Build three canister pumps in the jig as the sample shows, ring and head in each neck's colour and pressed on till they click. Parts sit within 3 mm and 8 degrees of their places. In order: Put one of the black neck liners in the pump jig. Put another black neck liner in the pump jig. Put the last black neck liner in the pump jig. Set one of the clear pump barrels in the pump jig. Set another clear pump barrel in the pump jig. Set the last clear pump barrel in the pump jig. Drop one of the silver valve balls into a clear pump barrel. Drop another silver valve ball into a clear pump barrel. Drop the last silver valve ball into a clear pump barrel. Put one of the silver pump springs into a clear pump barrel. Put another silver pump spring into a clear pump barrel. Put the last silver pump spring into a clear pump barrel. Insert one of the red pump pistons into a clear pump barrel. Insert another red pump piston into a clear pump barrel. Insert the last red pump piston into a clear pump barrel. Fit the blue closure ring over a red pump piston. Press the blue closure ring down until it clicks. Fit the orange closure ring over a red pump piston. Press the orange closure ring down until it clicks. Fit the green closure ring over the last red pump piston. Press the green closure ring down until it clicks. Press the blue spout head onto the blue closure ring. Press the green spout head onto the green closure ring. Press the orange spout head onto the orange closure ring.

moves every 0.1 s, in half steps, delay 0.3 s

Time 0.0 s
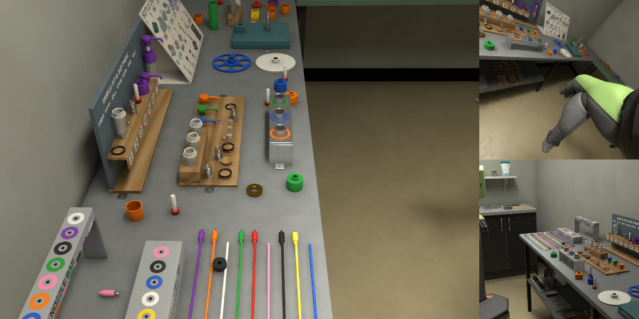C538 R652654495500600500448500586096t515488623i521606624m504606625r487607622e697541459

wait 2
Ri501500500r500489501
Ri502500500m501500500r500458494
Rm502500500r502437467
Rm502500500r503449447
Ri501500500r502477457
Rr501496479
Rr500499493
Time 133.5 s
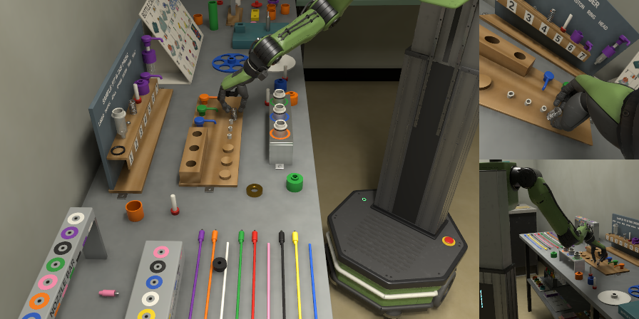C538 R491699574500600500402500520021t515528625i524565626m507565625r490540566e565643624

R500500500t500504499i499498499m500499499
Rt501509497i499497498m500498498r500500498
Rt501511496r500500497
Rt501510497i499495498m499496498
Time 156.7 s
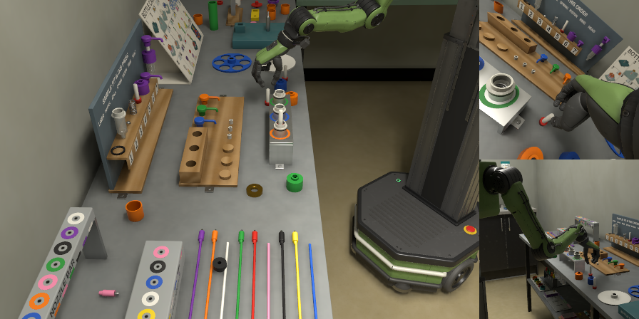C538 R519690599500600500400500495021t515529624i524564625m506564625r490540566e605650641

R502516499
hold
hold
Rt500504500i500497500m500495500
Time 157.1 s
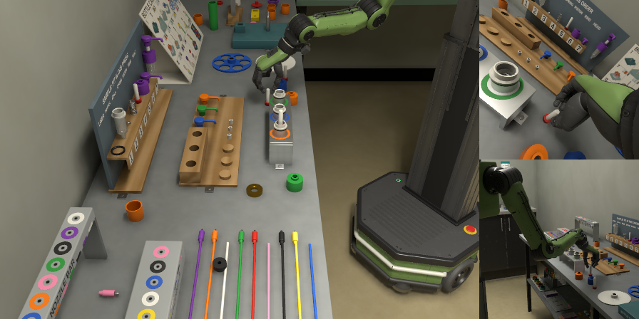C538 R519696598500600500400500492021t515529624i524564625m506564625r490540566e606650641

Rt500505500i500496500
Ri500496500m500495500
Rt500504500i500495500m500494500
Rt500504500i500496500m500495500
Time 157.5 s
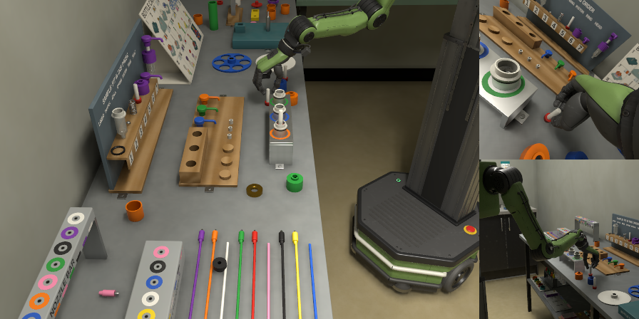C538 R519697598500600500400500491017t515530624i524563625m506562626r490540566e607650641

Rt500504500i500495500m500494499
Rt500502500i500495500
Rt500499500i500495500m500499499
Rt500502500i499499500m500499500
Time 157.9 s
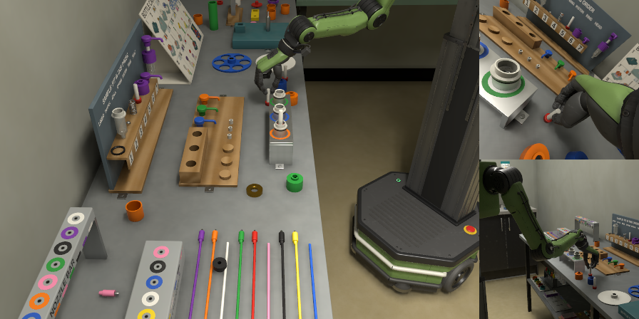C538 R519697598500600500400500491007t515535624i524558625m506556626r490540566e607650641

Rt500507498i499499499m500497499r500500499
Rt501511497i499498499m500496498r500500497
Rm500495498
Ri499495498r500500497
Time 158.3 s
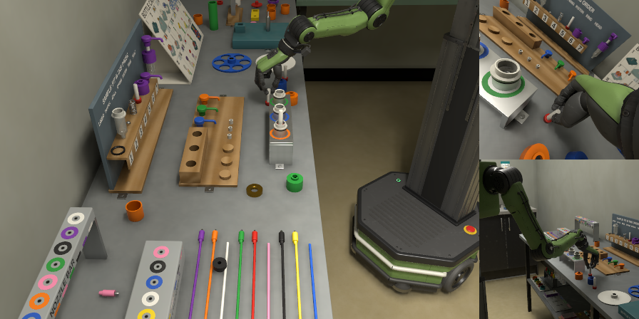C538 R519697598500600500400500491006t515534625i524554626m506555625r490540566e607650641

Rm500495498r500500497
hold
Rr500500497
hold
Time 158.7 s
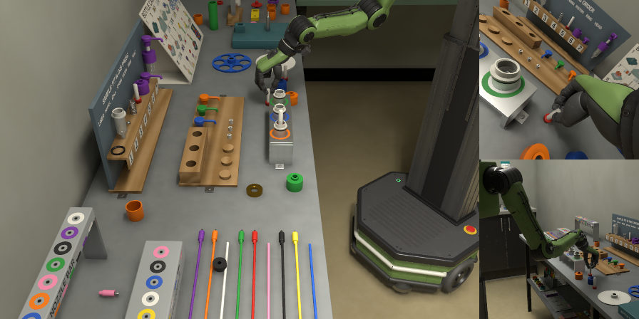C538 R519697598500600500400500491004t515536624i524555625m506555626r490541563e607650641

R500494500r500501497
R499470498500502500500
R500440496500506500500
R501412488i499496499r500501498
R504398479
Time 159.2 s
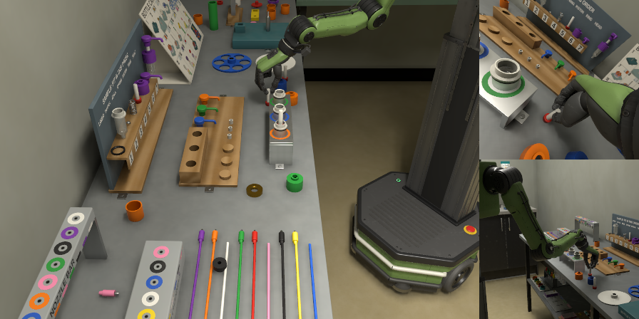C538 R519697598500600500400500491004t515536624i524555625m507554626r490541559e607650641

R504396459500494500500t501509497m499494497r500501499
R506406440500486500500t501511497i499495498
R508430420501476497500
R511454406501468497500
